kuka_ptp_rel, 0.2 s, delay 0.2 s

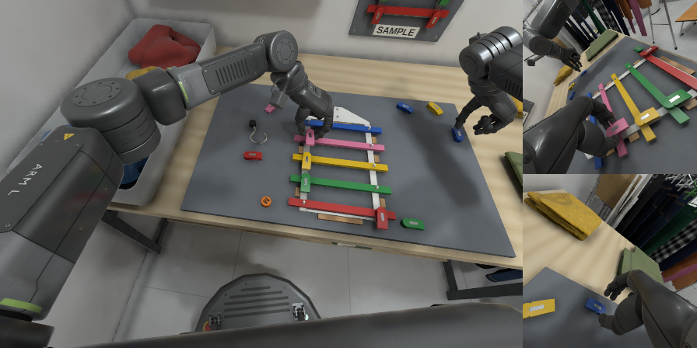R joints 86 63 -90 68 56 -98 116, 479 -604 60, 0 -1 -100, -35 -94 1, 31, tips 15 24 125, 24 70 126, 6 70 126, -10 40 66, -21 39 59. L joints 86 -5 -87 53 109 -62 -52, 493 -175 65, -1 0 -100, 21 98 0, 15, tips 15 -32 124, 24 -63 125, 6 -62 126, -11 -43 56, -22 -42 51. Torso joints 248. Base. Head -5 54. Camera 105 -11 521, 51 -5 -86, -9 -100 0

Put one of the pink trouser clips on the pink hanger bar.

R: GRIP(31.3)
L: PTP_REL {A1 -0.07, A2 -0.10, A3 -0.01, A4 -0.12, A5 -0.05, A6 0.03, A7 -0.04}
L: GRIP(0.4)
L: SET_thumb({thumb_x 0.0, thumb_y 3.0, thumb_z 0.0})
L: SET_index({index_x 0.3, index_y -1.8, index_z 0.0})
L: SET_middle({middle_x 1.0, middle_y -1.0, middle_z 0.0})
